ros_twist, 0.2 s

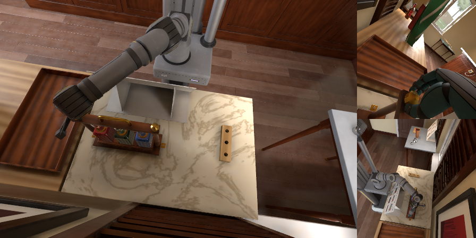R 516 -296 252, 0 0 -100, -42 -91 1, 21, tips 11 22 104, 21 55 105, 5 57 105. Base. Camera 705 44 802, -39 2 -92, -13 99 8

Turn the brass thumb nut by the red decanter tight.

twist: {linear: {x: 0.000, y: 0.000, z: 0.000}, angular: {x: 0.00, y: 0.00, z: 0.00}}
gripper: {position: 0.006}
thumb: {thumb_x: -0.008, thumb_y: -0.019, thumb_z: 0.003}
index: {index_x: 0.003, index_y: 0.007, index_z: 0.002}
middle: {middle_x: 0.005, middle_y: 0.017, middle_z: 0.005}
cmd_vel: {linear: {x: 0.000, y: 0.000}, angular: {z: 0.00}}
